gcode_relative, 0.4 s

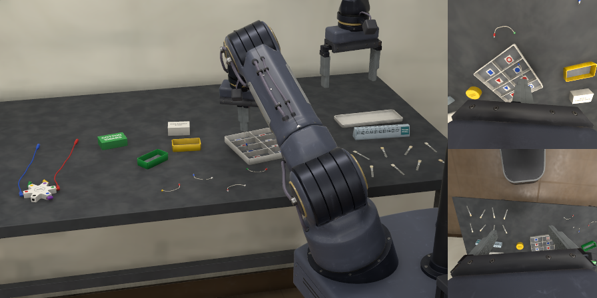R 443 -46 266, 0 0 -100, 0 100 0, 110. L 675 115 80, 14 -11 -98, 58 82 0, 0. Camera -953 762 856, 85 -31 -43, -35 -94 -1

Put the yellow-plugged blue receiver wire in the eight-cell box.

T2 G91 G1 X-1.5 Y-10.1 Z-6.9 A0.2 B-0.1 C-2.3 S0.0
